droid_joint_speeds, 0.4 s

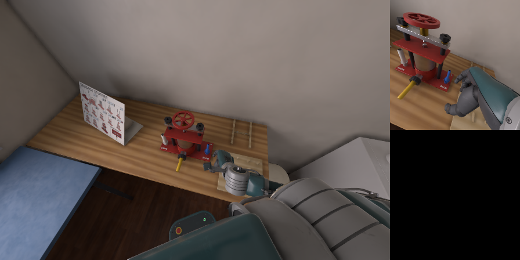R joints -25 55 -31 136 -17 -66 106, 322 -190 199, 22 27 -94, 83 -56 4, 39, tips 15 9 124, 15 84 126, 6 43 74, -10 40 66, -21 39 59. Torso joints 899. Base. Camera 118 -28 839, 53 -18 -83, -33 -94 0

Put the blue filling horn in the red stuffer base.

done
